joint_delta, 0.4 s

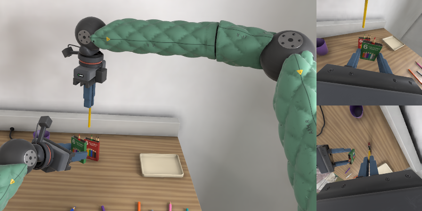R joints -45 135 40 81 -59 81 -1, 866 -477 199, 0 0 -100, 35 -94 0, 5. L joints 71 4 -67 81 -92 42 158, 819 -387 92, 9 -92 -39, -100 -9 0, 48. Torso joints 462. Camera 180 185 697, 49 -74 -46, -79 -60 13

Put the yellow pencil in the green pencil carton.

R539522501552524502678495 L499500500499500500499497 T501
